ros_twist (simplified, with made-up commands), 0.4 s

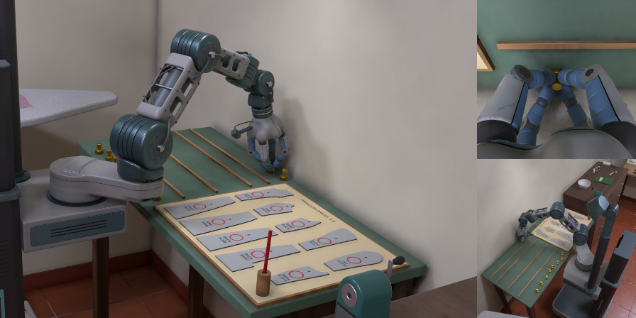R 658 34 23, 26 0 -97, 69 70 19, 13, tips 0 -15 158, 16 0 157, 0 17 158, -16 0 158. Base. Camera -473 -1566 770, 50 79 -35, 86 -51 7

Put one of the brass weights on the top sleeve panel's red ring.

twist: {linear: {x: -0.007, y: -0.018, z: 0.045}, angular: {x: 0.00, y: 0.00, z: 0.00}}
gripper: {position: 0.000}
thumb: {thumb_x: 0.000, thumb_y: 0.009, thumb_z: -0.008}
index: {index_x: -0.016, index_y: 0.000, index_z: -0.009}
middle: {middle_x: 0.000, middle_y: -0.016, middle_z: -0.009}
ring: {ring_x: 0.016, ring_y: 0.000, ring_z: -0.010}
cmd_vel: {linear: {x: 0.000, y: 0.000}, angular: {z: 0.000}}
